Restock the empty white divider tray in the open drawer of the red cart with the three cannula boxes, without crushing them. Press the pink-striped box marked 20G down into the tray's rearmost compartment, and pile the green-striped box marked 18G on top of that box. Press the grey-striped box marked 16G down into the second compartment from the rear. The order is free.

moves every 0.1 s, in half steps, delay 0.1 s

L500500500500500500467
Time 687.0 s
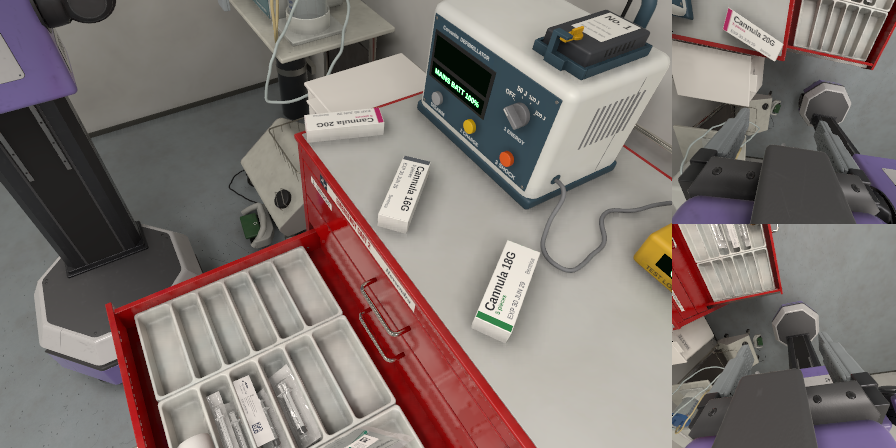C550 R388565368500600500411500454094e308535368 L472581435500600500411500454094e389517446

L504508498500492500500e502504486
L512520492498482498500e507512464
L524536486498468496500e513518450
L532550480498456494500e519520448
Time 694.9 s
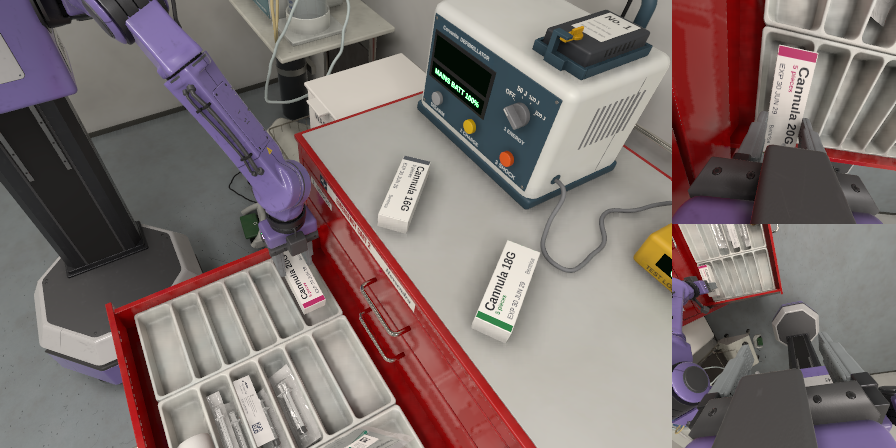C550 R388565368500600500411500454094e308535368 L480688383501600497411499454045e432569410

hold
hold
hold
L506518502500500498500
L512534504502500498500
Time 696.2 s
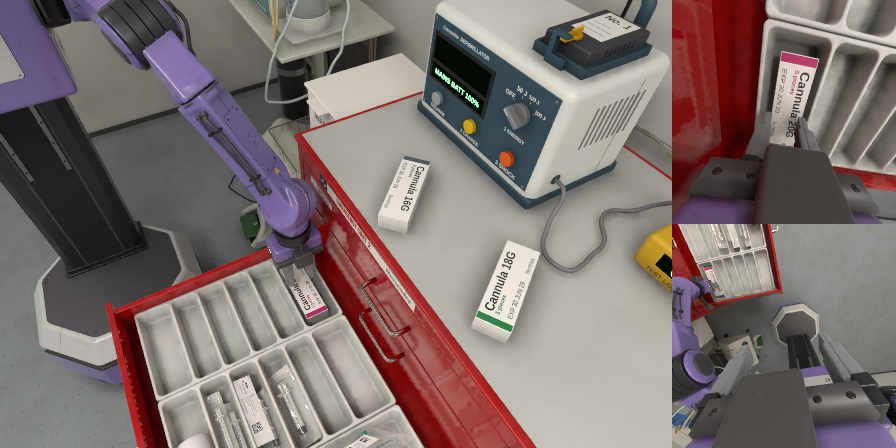C550 R388565368500600500411500454094e308535368 L482698383502600498411501454034e434579410

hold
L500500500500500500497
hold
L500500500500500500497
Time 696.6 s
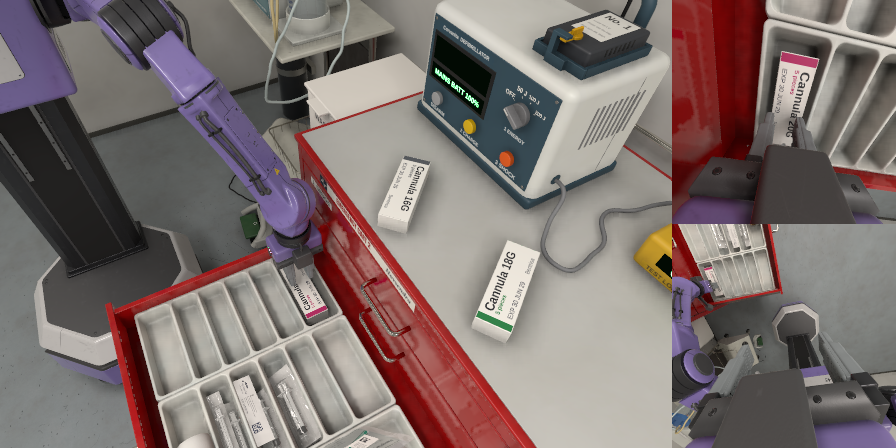C550 R388565368500600500411500454094e308535368 L482699383502600498411501454028e434579410

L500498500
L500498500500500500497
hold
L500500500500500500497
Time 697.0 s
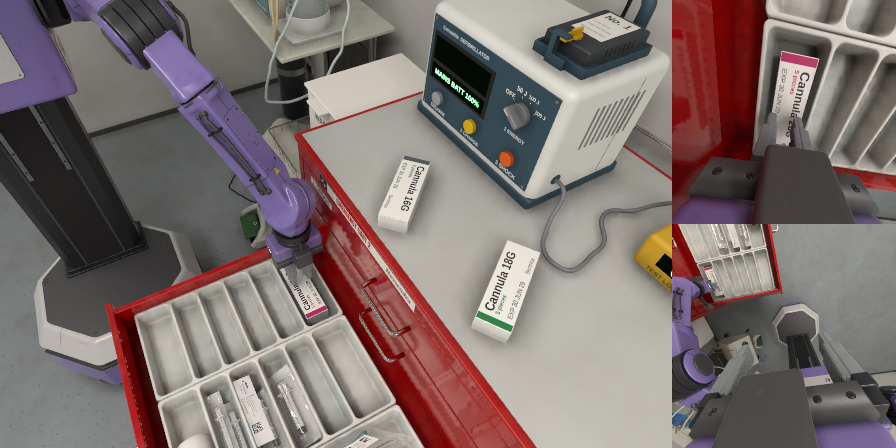C550 R388565368500600500411500454094e308535368 L482698383502600498411501454022e434579410

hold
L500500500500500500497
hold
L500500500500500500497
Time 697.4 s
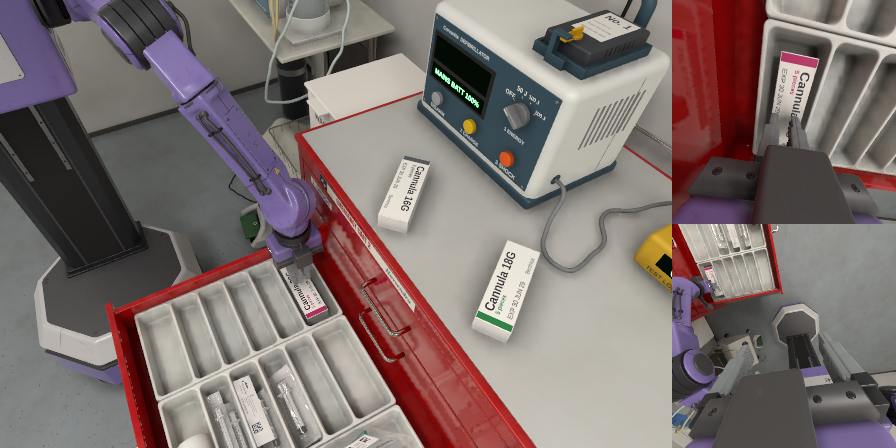C550 R388565368500600500411500454094e308535368 L482698383502600498411501454016e434579410

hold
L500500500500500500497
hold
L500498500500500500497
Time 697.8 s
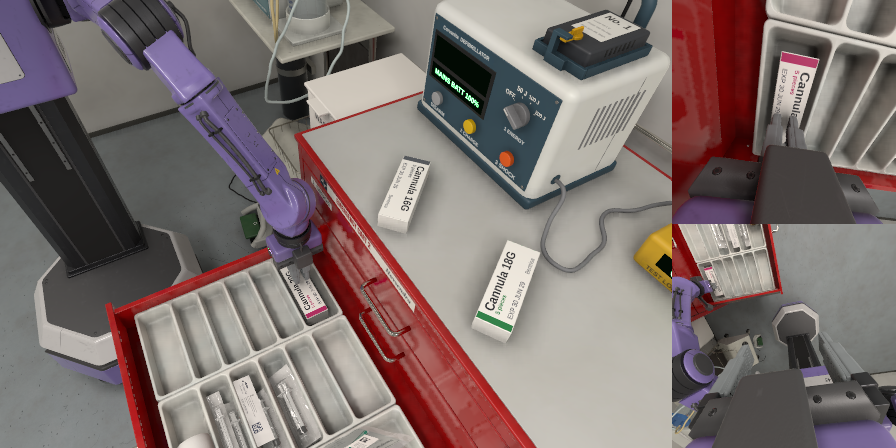C550 R388565368500600500411500454094e308535368 L482698383502600498411501454010e434579410

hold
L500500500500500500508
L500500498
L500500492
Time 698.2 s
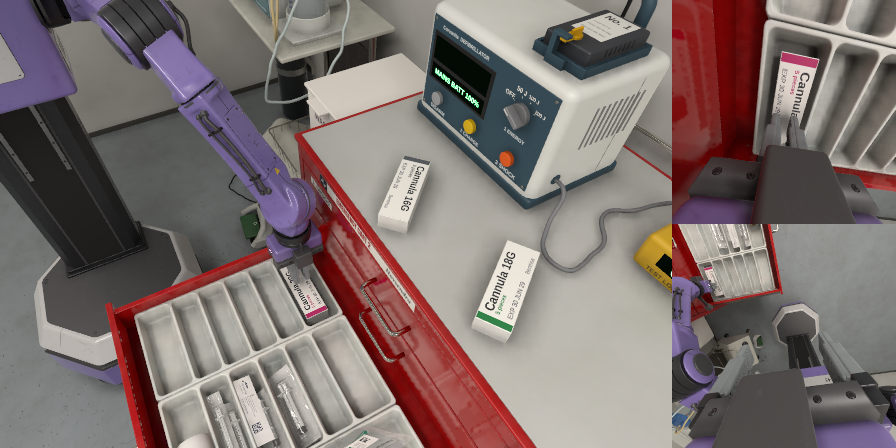C550 R388565368500600500411500454094e308535368 L482698383502600498411501454012e434579410

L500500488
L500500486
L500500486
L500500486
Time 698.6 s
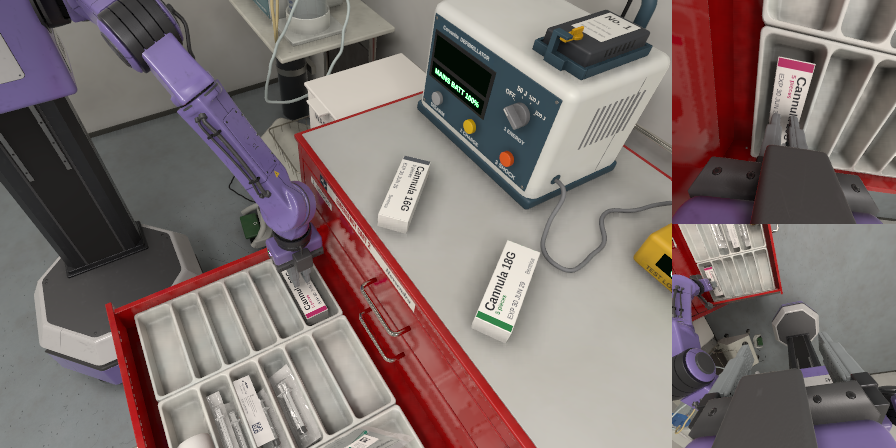C550 R388565368500600500411500454094e308535368 L482698381502600498411501454012e434580409

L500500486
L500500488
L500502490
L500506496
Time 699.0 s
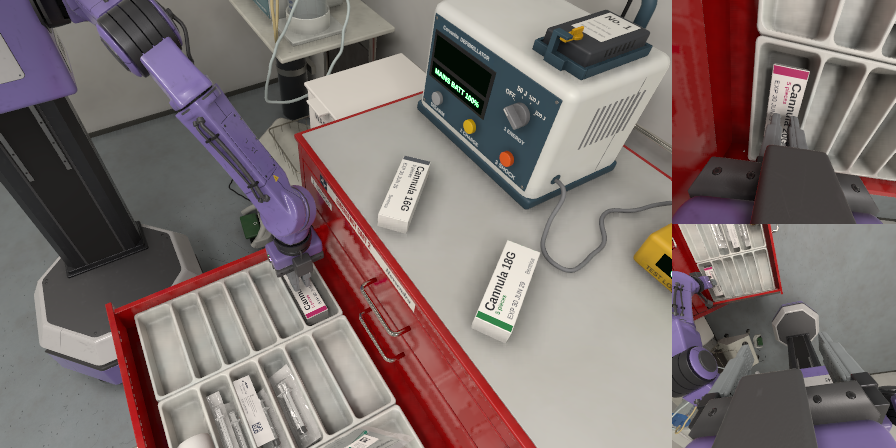C550 R388565368500600500411500454094e308535368 L483698379502600498411501454012e433581409

L500510498
L500512500
L500512500
L500510500
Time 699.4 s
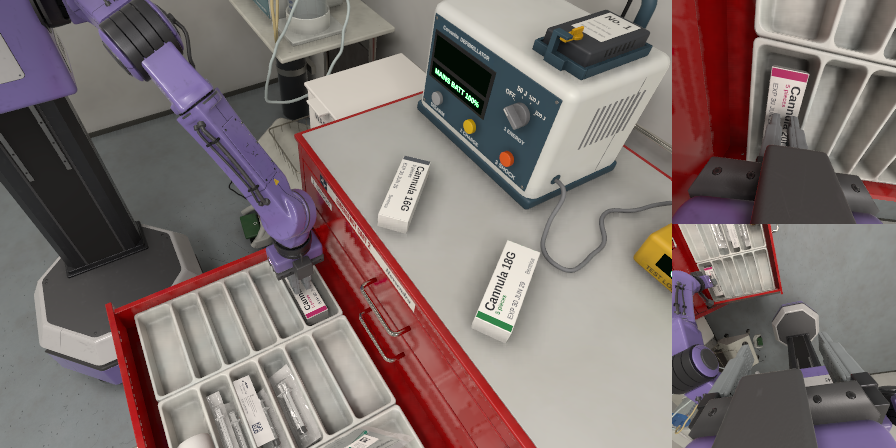C550 R388565368500600500411500454094e308535368 L483700379502600498411501454012e433583409

L500508500
L500508500
L500508500
L500500500
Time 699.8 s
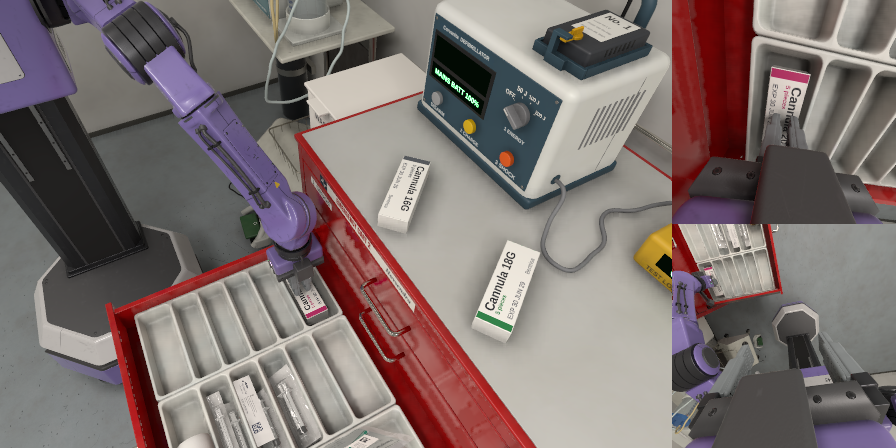C550 R388565368500600500411500454094e308535368 L483702379502600498411501454012e434584409

hold
hold
hold
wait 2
L500486500
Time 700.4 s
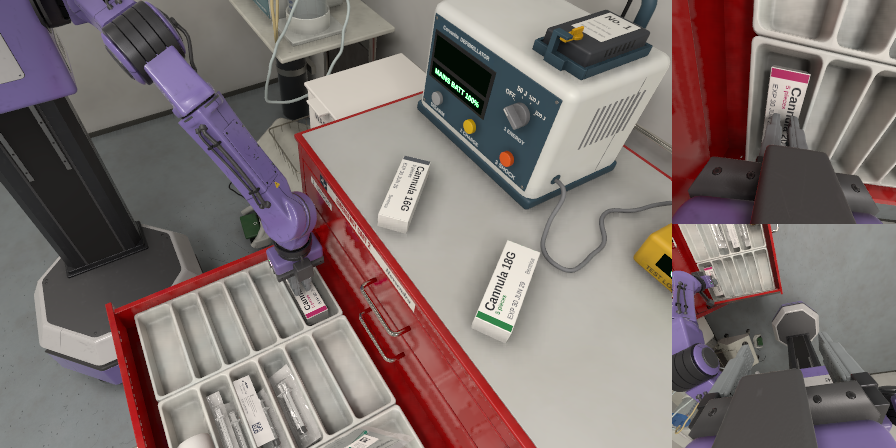C550 R388565368500600500411500454094e308535368 L483702379502600498411501454012e434584409

L498470500
L492454496
L484450492
L486464492
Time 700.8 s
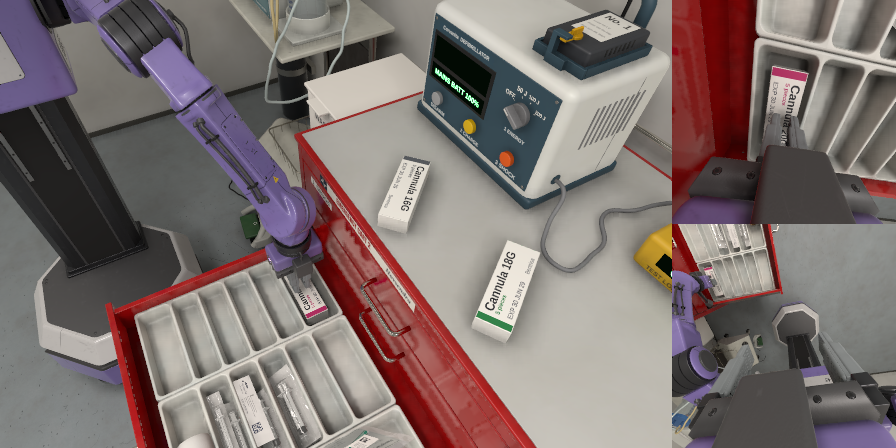C550 R388565368500600500411500454094e308535368 L482698379502600498411501454012e433580409

hold
hold
hold
hold
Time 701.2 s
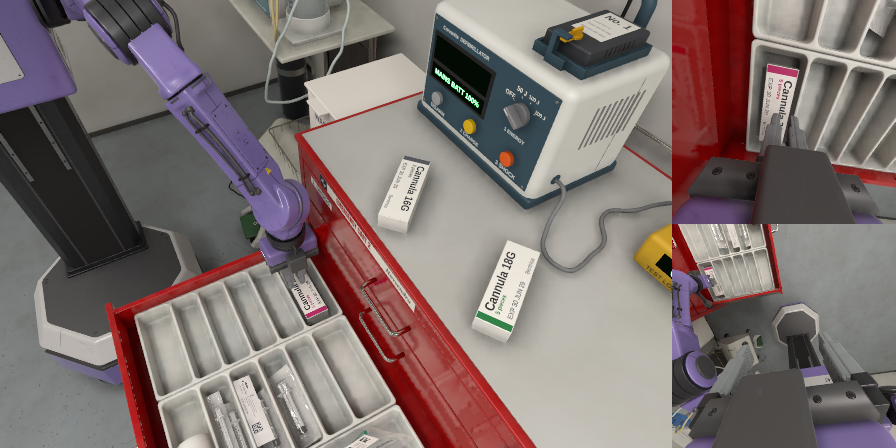C550 R388565368500600500411500454094e308535368 L480693377502600498411501454012e431576408

R484500492 L490480496500500500540
R466500484 L484460490500502500540
R450500475 L484432486498508498540
R444498473 L492414488498518494514
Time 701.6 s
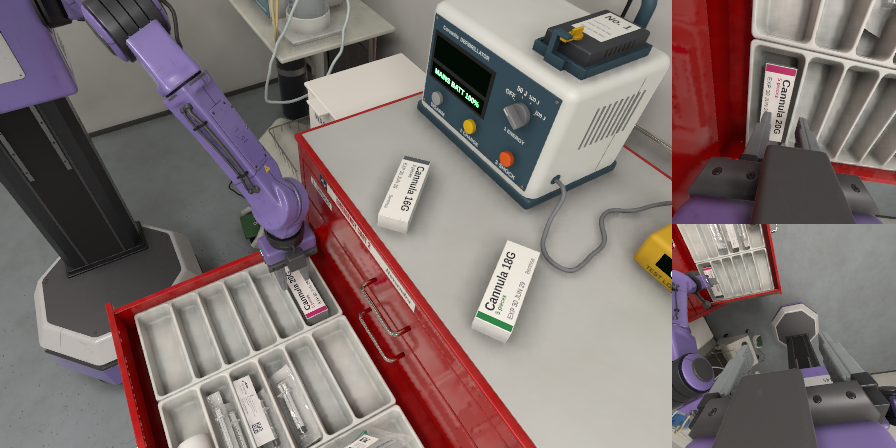C550 R386565367500600500411500454094e306535367 L479690377502600498411501454051e430573408

R448498475 L500394488496526492500
R458498479 L506382488494532490500
R468500484 L510374486494536490500e472412528
R476500488 L510372486494536490500e470416532
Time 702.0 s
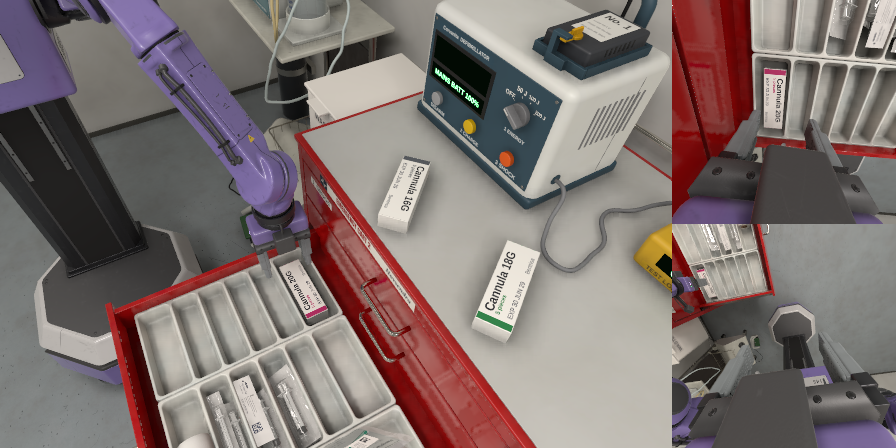C550 R377565362500600500411500454094e297535363 L479673374506600495406504466065e426559410

L512372486496538490500e470424534
L514372488494538490500
L526376492494540490500
L542380501494542488500
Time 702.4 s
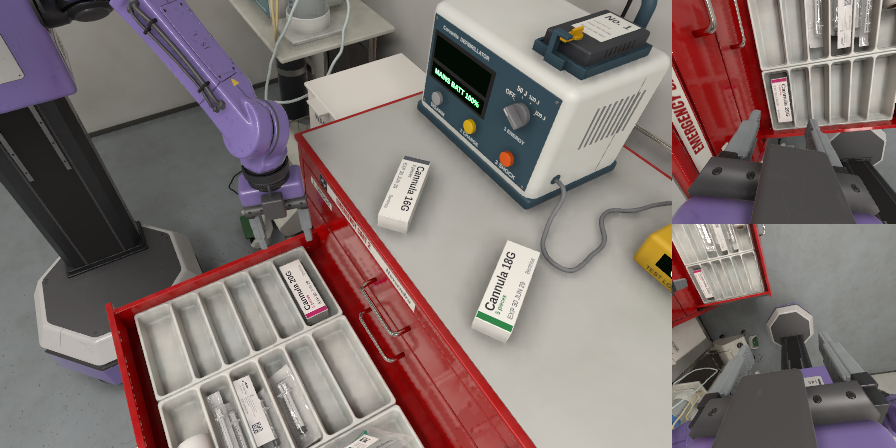C550 R374565360500600500411500454094e294535362 L481650372511599490401509489065e421545417

L564392509494540488500
R500500500 L582406517494534490500
L600430527496528492500
L610448534496524494500
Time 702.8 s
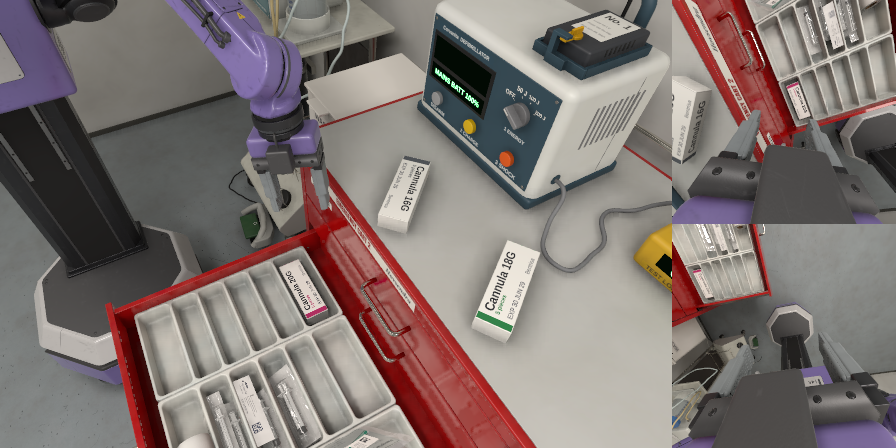C550 R374565361500600500411500454094e294535362 L490630373514597483402516512065e424537427

L615468540496520494500e568532533
L615480540496518494500
L607488538498516494500
L596490533498514496500
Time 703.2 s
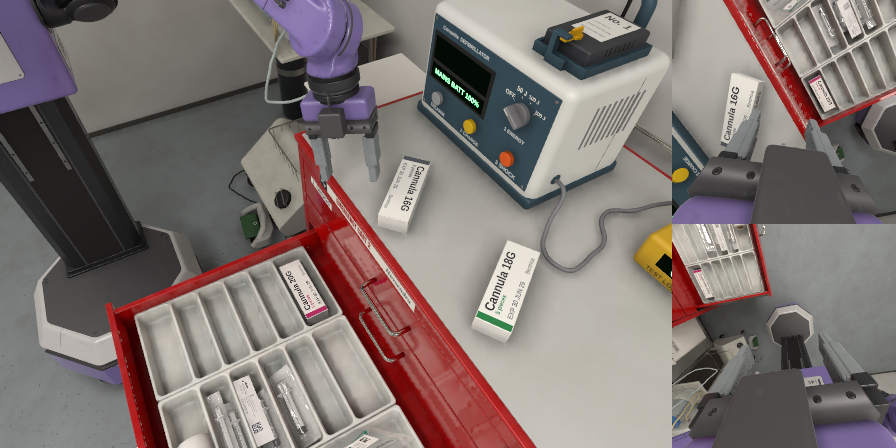C550 R374565361500600500411500454094e294535362 L513623380515596478406521526065e438544435

L580492529498512496500
L568494523498510496500
L552494519498508496500
L536496513
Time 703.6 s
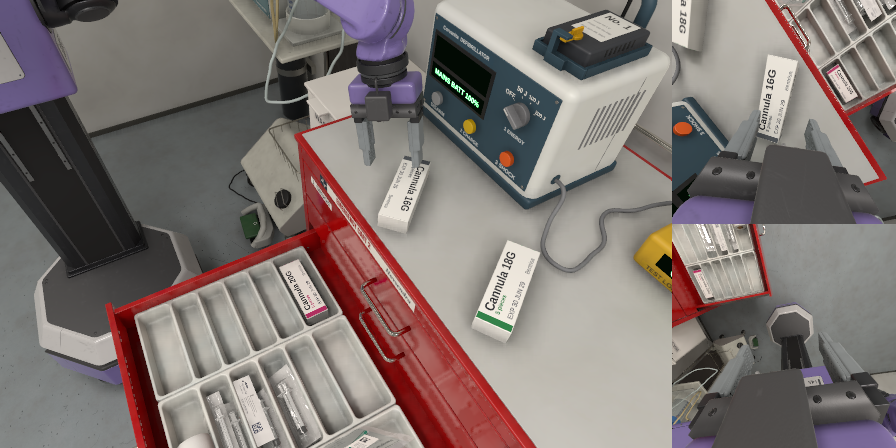C550 R374565361500600500411500454094e294535362 L526621385515596476408522533065e445551437

L520496506498502498500
hold
hold
hold
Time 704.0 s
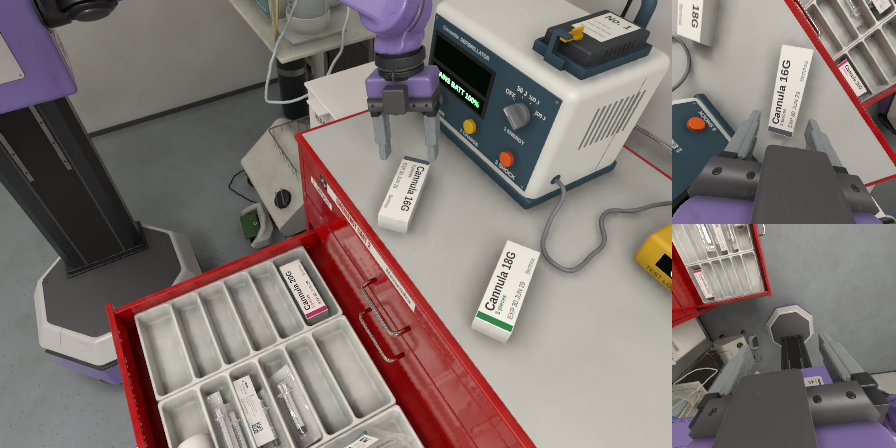C550 R374565361500600500411500454094e294535362 L531621387516596475409524535065e448555438

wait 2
L496514494
L494530488
L494542484502500500500
L498542486
